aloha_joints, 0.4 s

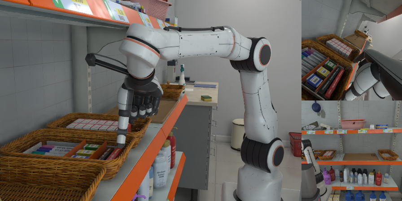R joints -53 13 79 -96 146 73, 465 276 115, 18 -9 -98, 13 -99 11, 100, tips 21 -16 175, 21 148 176, 9 62 105, -14 57 94, -30 55 84. Torso joints 404. Base. Camera 217 1053 357, 22 -96 -19, -97 -23 1
[-0.924, 0.232, 1.375, -1.683, 2.540, 1.279, 0.73, 0.021, -0.016, 0.175, 0.021, 0.148, 0.176, 0.009, 0.062, 0.105, -0.014, 0.057, 0.094, -0.030, 0.055, 0.084, 0.404, 0.000, 0.000, 0.000]

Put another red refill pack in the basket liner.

[-1.022, -0.075, 1.632, -1.564, 2.440, 1.324, 0.74, 0.021, -0.016, 0.175, 0.021, 0.148, 0.177, 0.009, 0.062, 0.105, -0.014, 0.057, 0.093, -0.030, 0.055, 0.084, 0.404, 0.000, 0.000, 0.000]
